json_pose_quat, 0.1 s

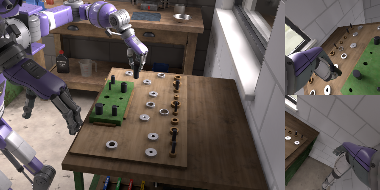R 457 -337 325, 0 0 -100, 100 0 0, 96, tips 15 -12 123, 21 106 124, 4 106 125, -13 107 122. L 485 331 142, 0 1 -100, -94 33 0, 10, tips 15 -29 124, 15 -61 125, 7 -45 63, -10 -43 56. Base. Camera 742 -783 690, -17 84 -51, 97 22 4
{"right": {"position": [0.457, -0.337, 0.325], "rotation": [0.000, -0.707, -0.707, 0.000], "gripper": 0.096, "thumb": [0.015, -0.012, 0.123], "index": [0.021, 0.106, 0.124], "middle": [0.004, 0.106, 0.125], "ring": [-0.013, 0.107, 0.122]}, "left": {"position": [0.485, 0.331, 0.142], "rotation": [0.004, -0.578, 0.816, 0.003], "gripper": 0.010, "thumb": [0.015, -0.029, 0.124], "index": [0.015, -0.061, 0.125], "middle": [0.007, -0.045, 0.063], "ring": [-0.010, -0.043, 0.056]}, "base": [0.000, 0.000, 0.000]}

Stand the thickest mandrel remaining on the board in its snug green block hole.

{"left": {"position": [0.449, 0.288, 0.141], "rotation": [0.000, -0.508, 0.861, 0.002], "gripper": 0.000, "thumb": [0.017, -0.048, 0.118], "index": [0.019, -0.042, 0.118], "ring": [-0.010, -0.042, 0.057]}}
